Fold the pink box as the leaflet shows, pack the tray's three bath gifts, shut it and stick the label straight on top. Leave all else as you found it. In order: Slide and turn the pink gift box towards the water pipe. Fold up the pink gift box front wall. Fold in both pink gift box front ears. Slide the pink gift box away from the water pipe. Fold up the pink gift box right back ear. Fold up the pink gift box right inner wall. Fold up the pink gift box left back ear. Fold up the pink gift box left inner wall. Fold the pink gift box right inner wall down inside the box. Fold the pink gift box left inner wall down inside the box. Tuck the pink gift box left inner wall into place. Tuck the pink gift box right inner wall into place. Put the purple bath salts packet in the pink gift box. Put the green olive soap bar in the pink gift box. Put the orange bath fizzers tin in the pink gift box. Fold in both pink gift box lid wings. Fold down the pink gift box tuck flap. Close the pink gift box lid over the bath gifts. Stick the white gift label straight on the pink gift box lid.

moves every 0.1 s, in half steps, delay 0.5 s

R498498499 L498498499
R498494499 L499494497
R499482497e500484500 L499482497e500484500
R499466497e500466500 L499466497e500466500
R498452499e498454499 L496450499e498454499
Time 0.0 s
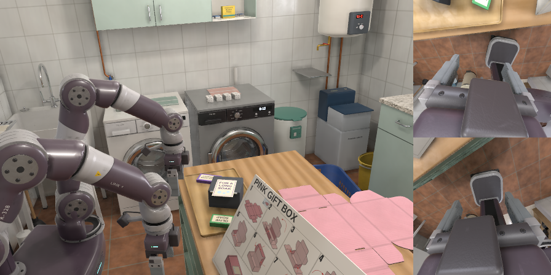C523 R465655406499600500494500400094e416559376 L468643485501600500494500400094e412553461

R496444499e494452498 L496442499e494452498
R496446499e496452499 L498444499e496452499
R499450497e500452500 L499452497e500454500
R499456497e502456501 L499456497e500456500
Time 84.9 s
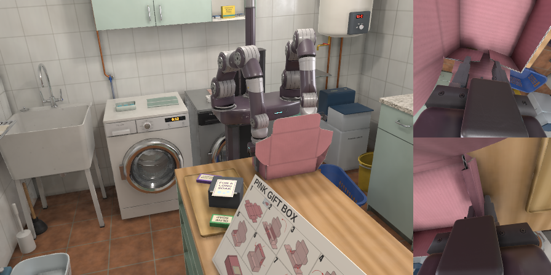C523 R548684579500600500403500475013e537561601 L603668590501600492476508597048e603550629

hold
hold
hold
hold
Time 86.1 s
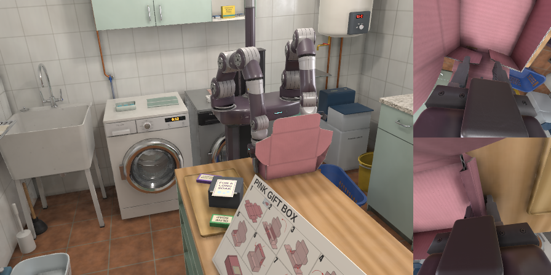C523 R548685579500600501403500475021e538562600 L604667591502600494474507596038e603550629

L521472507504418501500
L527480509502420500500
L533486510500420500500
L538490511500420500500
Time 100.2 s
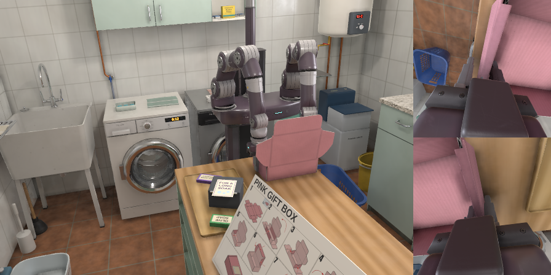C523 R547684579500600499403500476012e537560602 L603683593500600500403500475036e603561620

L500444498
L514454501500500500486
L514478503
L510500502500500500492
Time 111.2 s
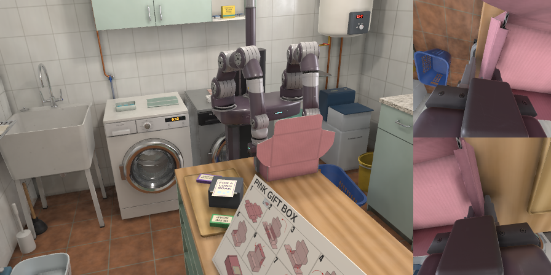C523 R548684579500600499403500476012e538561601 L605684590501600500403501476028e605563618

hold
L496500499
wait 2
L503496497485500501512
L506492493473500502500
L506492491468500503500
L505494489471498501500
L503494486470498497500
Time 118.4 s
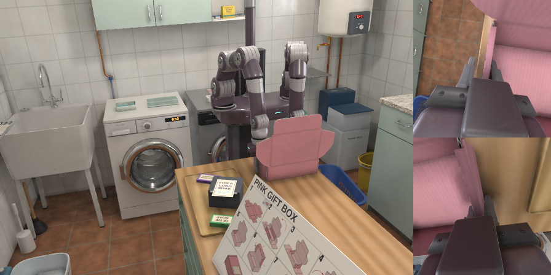C523 R548685579500600499403500476012e538562601 L608681582524580445404513477032e596566623

hold
hold
L503530495
hold
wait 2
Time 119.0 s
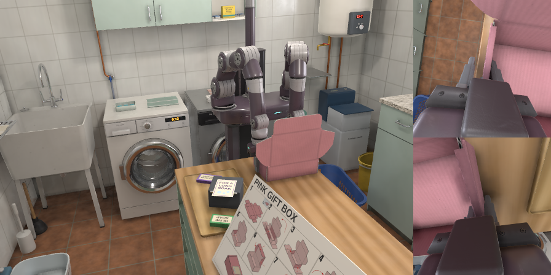C523 R548685579500600499403500476012e538562601 L608681582524580445404513477032e596566622

L505518495
L505508495
L503498495
L501488496489500495508
L497482495
L493482496
L493488496
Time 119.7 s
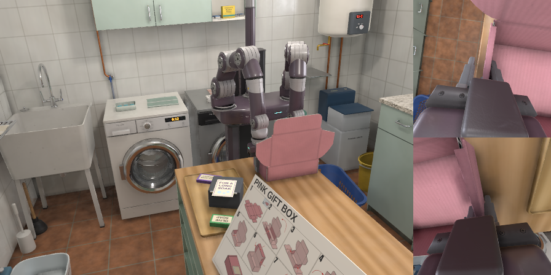C523 R548685579500600499403500476012e538562601 L608681582524580445404513477032e596566623

hold
hold
hold
L498512500
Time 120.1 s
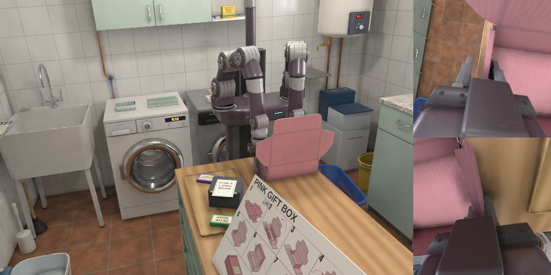C523 R548685579500600499403500476012e537561601 L608678582525578443404514476040e595565624

R495512503500500500527 L498522500
R497502495489500493500 L500524500
R497492485479500487500 L500520502
R500484482473500485500
R502488482472500487500 L501514502
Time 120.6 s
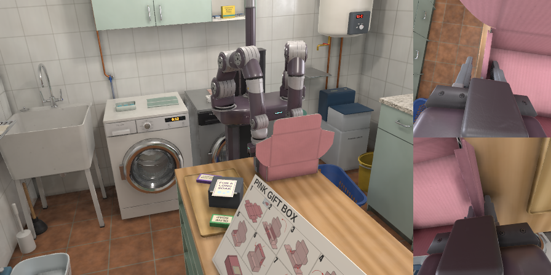C523 R548685579500600499403500476012e537561601 L608677582526577441404514476040e594564624

R502494484472500487500
R501492486469502491500
R501488486466502496500
R504484484464502504500
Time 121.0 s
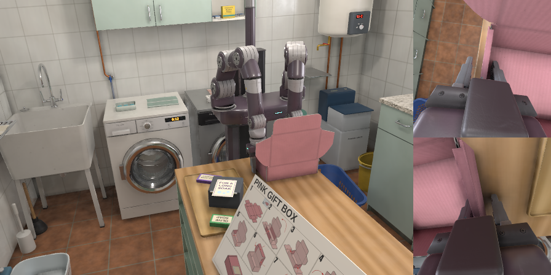C523 R547684578505600492403503476040e536561602 L608680581525578442404514476040e594566623

R506482485463500508500
R505482487467500510500
R503484488472500512494 L502512500
R499490487474500512500
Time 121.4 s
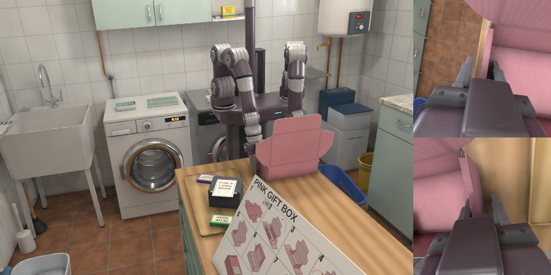C523 R548682574513595471403506476040e528565619 L608680581525578443404513477040e595566623

R497498489479498509492
R494504492488498505500
R491506496
hold
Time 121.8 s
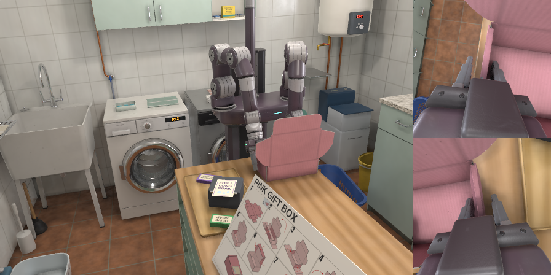C523 R549678570510585447403496476040e531564622 L608680581525579443404513477040e595566623

hold
R498502500
R498504500
R498510500
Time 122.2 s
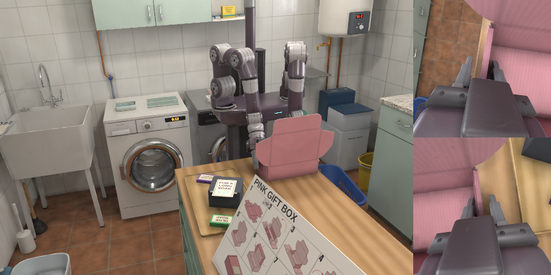C523 R548677568505577436404486476032e535566622 L608680581525579443404513477040e595566623

R498516500
R498518501
R498518501
R500522502
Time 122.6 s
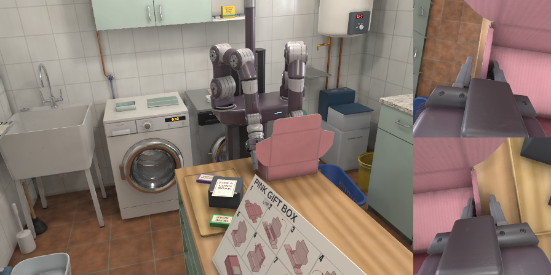C523 R548677568505576436404486476032e534567622 L608680581525579443404513477040e595566623

R500524500
R498526500
R498528500
R498528500
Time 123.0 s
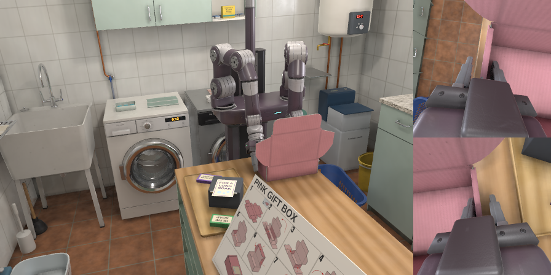C523 R548679568505577436404486476032e535568621 L608680581524579443404513477040e595566623

R499530498
R497530497
R497530497e515534489
Re515534487
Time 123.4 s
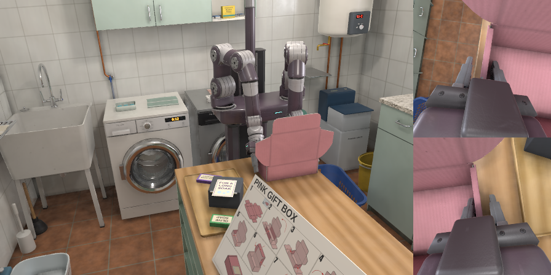C523 R548680568505578437404487476032e535569620 L608680581524579443404513477040e595566623

hold
hold
R497528495
R497520495
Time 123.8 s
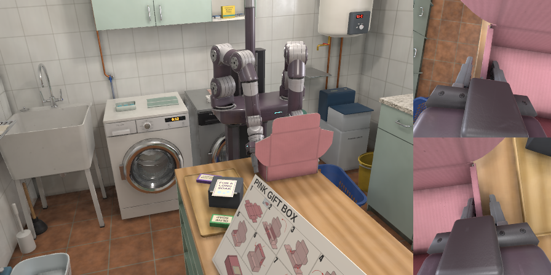C523 R548681569505579439404487475032e535569620 L608680581524579443404513477040e595566623

R499510496 L502510500
R499498496 L502502500
R501490496489502502508 L502492500
R506482499 L502482500
R508478502 L502478500
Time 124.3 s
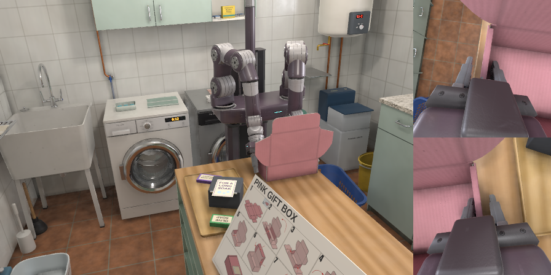C523 R548681569505580440404488475032e535568619 L608680581524579443404513477040e595566622

R505484503 L501484502
R501494502
hold
hold
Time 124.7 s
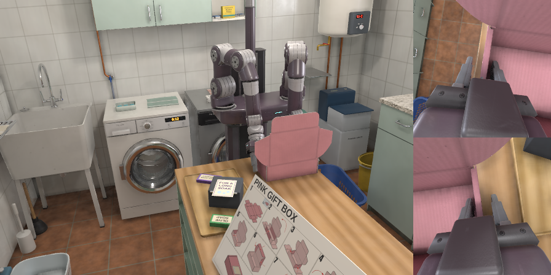C523 R548679568504578438404486476040e535567620 L608679581525578443404514477040e595565623

hold
hold
hold
hold
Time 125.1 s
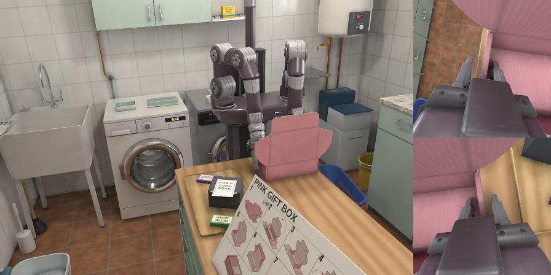C523 R549677568504577436404485477040e536566621 L608676582526577442404514476040e595563624

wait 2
R500478502 L501478502
R500454502 L501454502
R500428502 L499428504
R500418502501500496511 L507418506502500500492
R498432508514504485500 L540434520515500506500
R497454512528510476510 L579460538528502511488
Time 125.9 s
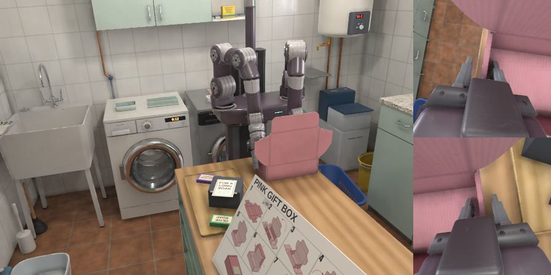C523 R549677568504577436404485477040e536566621 L608677581526577442404514476040e594563624

R496466516537512476500 L602474545534504514500
R494472517540512479511 L606478548534506514492
R492476517540512487500 L603480550532510512500
R492480517539510493511 L599484549533514510493
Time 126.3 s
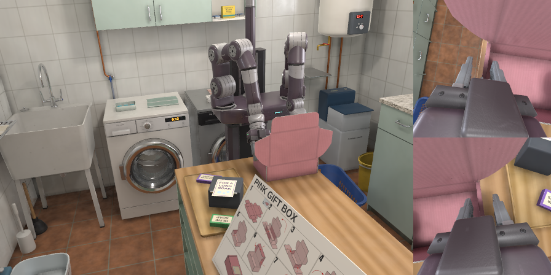C523 R549664568505577436404487476051e532555627 L608663582525577442404514477036e597551632

R492490515537506501500 L592494545531516508500
R493496513534504506500e508482459 L585502541530516505500e561492478
R488502516535504510511 L583502541530518505492
R479498518536504521500 L589502548535522507500
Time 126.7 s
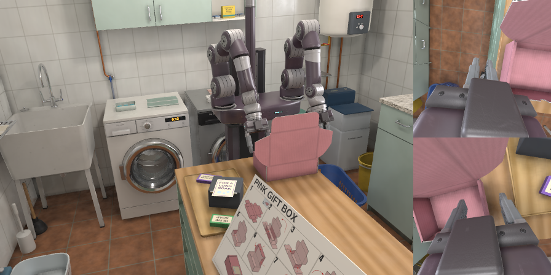C523 R548656571514588455402507483072e524545630 L627656590516590459402509482016e612541642

R481496518533502525500 L591498551538524505500
R487498511520500517500 L562500534526516502500
hold
L501500502502502499500
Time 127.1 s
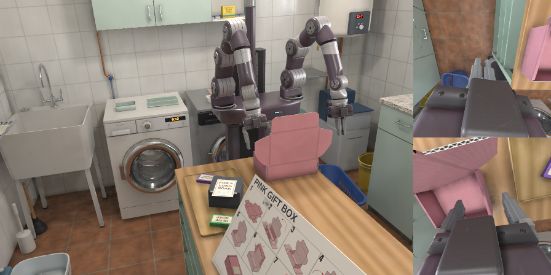C523 R547653574514596478401513491083e527536619 L646654598506597478400505495008e624539644

R497498503500500500500
L497498503
hold
B500499500
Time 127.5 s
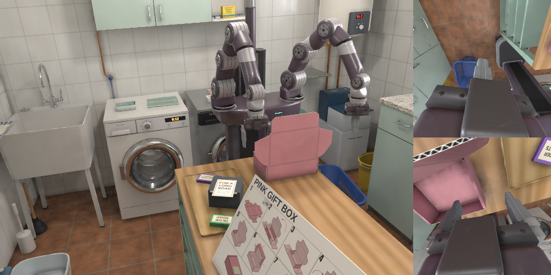C523 R544652577500600499400500494094e528538616 L662654607500600499401500510000e634542641

B500491500
B500476500
R492500500 B499461501
B499449501
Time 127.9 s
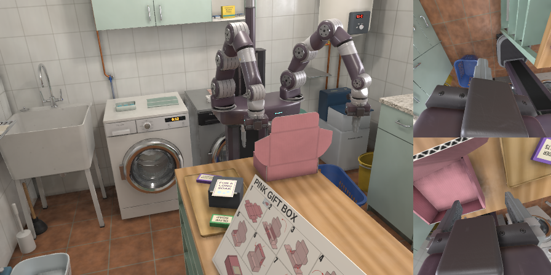C523 R544652577500600500400500494094e529538616 L662654607500600500401500511000e635543641

B499442500
B499441500
B499446500
B499455500
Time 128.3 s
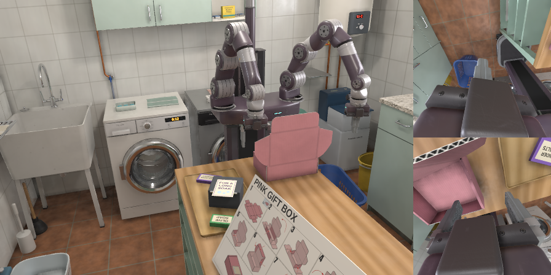C523 R542652577499600500400499494094e524538615 L660655606499600500401499511000e630542640

B499468500
B500484500
hold
hold
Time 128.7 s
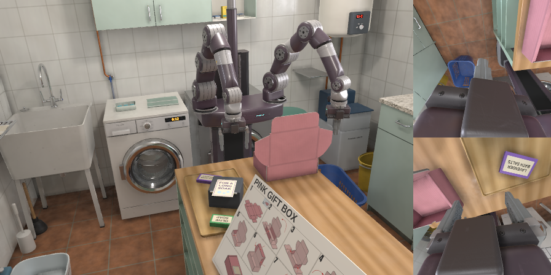C523 R517652571500600500400500494094e502538610 L635654601501600500401500511000e608542635

hold
hold
hold
hold
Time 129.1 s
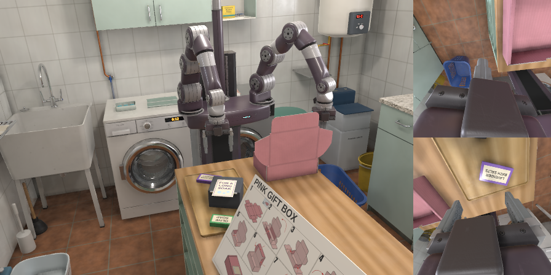C523 R503652568501600500400500494094e488538607 L621654598501600500401501511000e594543632

hold
hold
hold
hold
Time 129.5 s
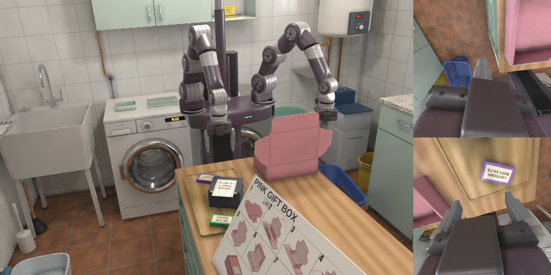C523 R505652568500600500400500494094e489538607 L623654598500600500401500511000e595543632

R488502497500474500494
R477504492500446500488
R473506491500434500500
R473508491500434500494
